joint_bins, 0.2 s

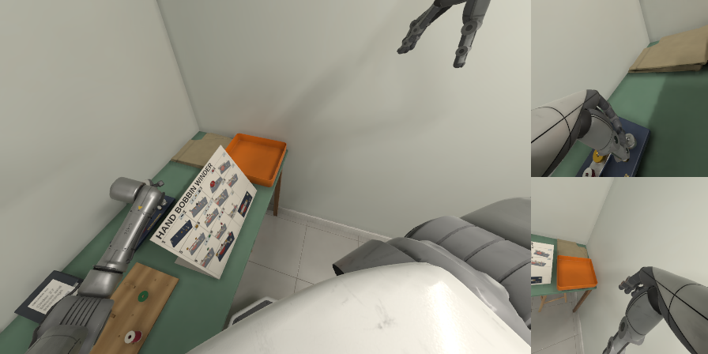R joints -28 91 75 113 101 -98 20, 384 -584 615, 0 0 -100, 100 0 0, 104, tips 9 -10 133, 25 112 135, 7 113 135, -11 113 131. L joints 32 19 -30 79 10 -66 48, 742 191 72, 2 -10 -99, -99 -16 0, 1, tips 18 -39 122, 19 -65 124, 7 -47 75, -11 -44 66. Torso joints 841. Base. Camera 124 -37 736, 59 -29 -76, -45 -90 0

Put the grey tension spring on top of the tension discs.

128 128 128 128 128 128 128 255 128 128 128 128 128 128 128 128 128 128 128 128 127 128 128 126 127 131 128 0 128 128 128 128 128 128 128 128 128 128 128 128 128 128 128 128
